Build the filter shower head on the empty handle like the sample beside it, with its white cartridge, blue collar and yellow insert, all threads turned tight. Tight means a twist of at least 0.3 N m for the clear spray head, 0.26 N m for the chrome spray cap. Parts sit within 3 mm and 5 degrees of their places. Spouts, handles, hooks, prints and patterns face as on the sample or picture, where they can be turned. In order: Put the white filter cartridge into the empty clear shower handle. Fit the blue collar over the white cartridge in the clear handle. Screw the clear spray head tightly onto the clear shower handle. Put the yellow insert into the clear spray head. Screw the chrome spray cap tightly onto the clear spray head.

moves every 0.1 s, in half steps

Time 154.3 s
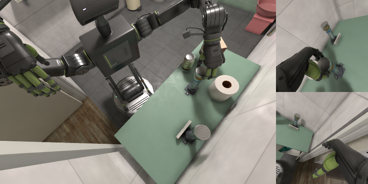C565 R419572303499600500552500414096t515488623i521606624m504606625r487607622l472604602e354579316 L558633333500600500483500599051t522487625i523419625m504422625r490457556l478458551e563605430

Lt492469493i499516498m502515496
Lt490468492i499517497
L496496499t489468492m502515496
Lt492476495i500513498m501511497
Lt497492499i500504500m501504499
Lt500501500i500499500m500499500
L496496499502502501500t500503500i500497500m500497500
Lt499504500i500495500m500495500
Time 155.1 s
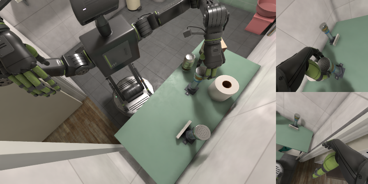C565 R419572303499600500552500414096t515488623i521606624m504606625r487607622l472604602e354579316 L557633333500600500486500599055t523489625i523418625m504420625r490457556l478458551e563606430

L497490501t496516500i500483500m501482500r500501502l501502502
L499480502t494515500i500487500m502483500r500502506l500501503e496486499
L501464503500498500500t494510500m502489500r500501504l501502506
L497452508500494500500r500501503l500501504
L494448520500484500500t498499500r500500502
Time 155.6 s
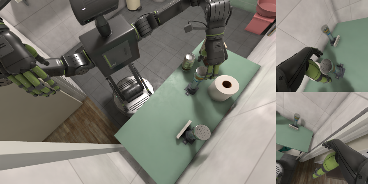C565 R419572303499600500552500414096t515488623i521606624m504606625r487607622l472604602e354579316 L557626333499600500484500599085t516504625i523404625m506403625r490459561l479460556e562602429

L491450535501474498500l500500502
L491454542501470498500i500501500r500500502
L490458544500468500500r500500502
L490464539500470500500l500500502
L492470533500474500500t499500500r500500502
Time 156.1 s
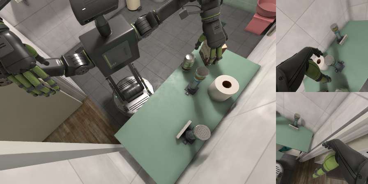C565 R419572303499600500552500414096t515488623i521606624m504606625r487607622l472604602e354579316 L555614344500600499458501591084t516503625i523404625m506403626r490459564l478460558e559599434

L493476524502482501500
L496482517502488501500l501500501
L497488508500492500500r500501501
L498494503500496500500
L499498502
